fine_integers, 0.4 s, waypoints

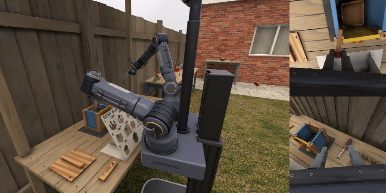R 515 -433 368, 70 33 -64, 43 -90 0, 50. L 565 -83 234, -2 1 -100, -35 -94 0, 16. Base. Camera -14 676 641, 27 -90 -35, -96 -29 0
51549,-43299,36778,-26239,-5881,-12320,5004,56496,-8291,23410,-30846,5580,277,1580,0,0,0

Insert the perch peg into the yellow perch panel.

51554,-43296,36778,-26246,-5892,-12320,5004,53363,-14798,22406,-31290,2328,67,0,-10,9,1
